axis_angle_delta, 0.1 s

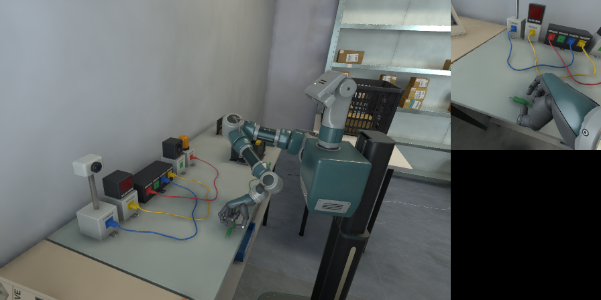R 358 102 18, 13 47 -87, 96 -27 0, 15, tips 17 26 106, 17 68 108, 6 43 74, -10 41 66, -21 39 59. Base. Camera 326 812 630, 9 -92 -39, -99 -12 5

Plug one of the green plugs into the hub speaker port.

position: 0.1 0.0 -0.1; gripper: 1.4; thumb: 0.0 0.1 0.0; index: 0.0 -0.2 -0.1; middle: 0.0 0.0 -0.1; ring: 0.0 0.0 0.0; little: 0.0 0.0 -0.1
base: 0.0 0.0 0.0
